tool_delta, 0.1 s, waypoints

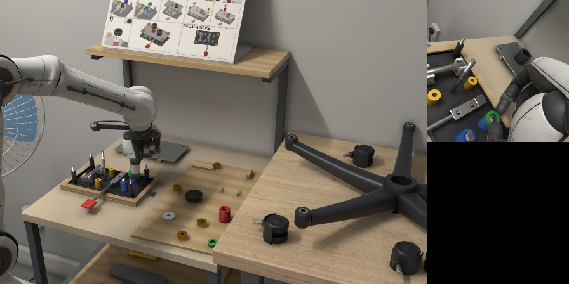R -223 742 1316, 0 100 -2, -14 2 99, 7, tips 25 45 154, 26 83 156, 9 63 91, -14 59 82, -31 59 74. Base. Camera 785, 0 44 90, 100 -1 0

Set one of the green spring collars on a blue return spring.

R501500501499500500503t500498500i500501500m500499500r500500500l501499501 B500500500
